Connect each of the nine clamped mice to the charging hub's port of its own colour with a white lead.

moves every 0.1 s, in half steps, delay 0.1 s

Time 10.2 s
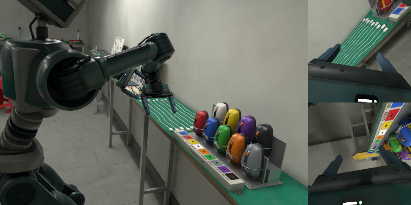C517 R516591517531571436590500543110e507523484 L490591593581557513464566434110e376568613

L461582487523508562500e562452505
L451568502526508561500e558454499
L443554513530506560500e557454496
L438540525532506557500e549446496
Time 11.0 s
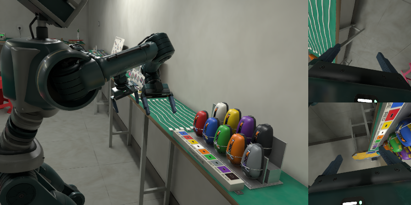C517 R516591517531571436590500543110e507523484 L470614595516592537416532457110e398549612

L447480545527498540500e524452489
L452474541523496537500e525458486
L455472538522496533500e519464488
L462472532519494528500e516468489
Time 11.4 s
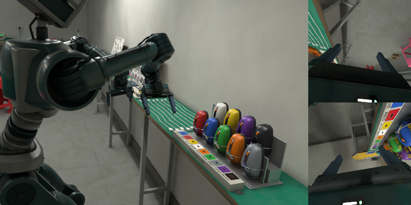C517 R516592517531571436590500543110e507523484 L459610604489584553409513460110e404539610

L467474529517494522500e512474490
L475476522513496517500e510478491
L482480516510498514500e507484494
L488488510505498509500e503492497
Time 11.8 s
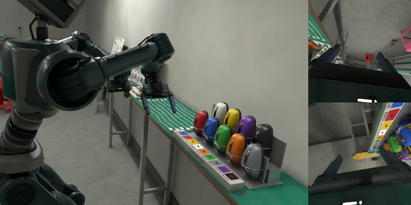C517 R516592517531571436590500543110e507523484 L452605610474574562409503458110e406533608

L495494504e503496497
L498498501501500502500
L500500500
hold
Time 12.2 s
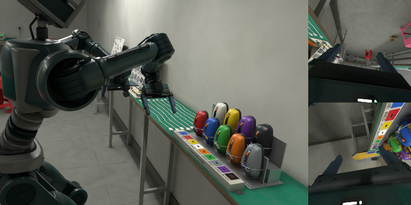C517 R516592517531571436590500543110e507523484 L450603611470571564410500457110e406531608

hold
B501501500
B505506499
B512512497
B518519495
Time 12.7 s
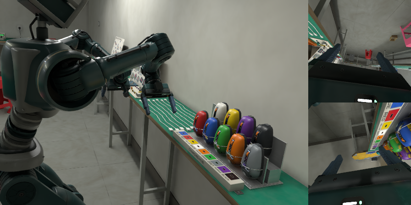C517 R516591517530571436590500543110e507523485 L450603612470571564409500458110e407532609

B524524494
B528529493
B531533492
B533535491
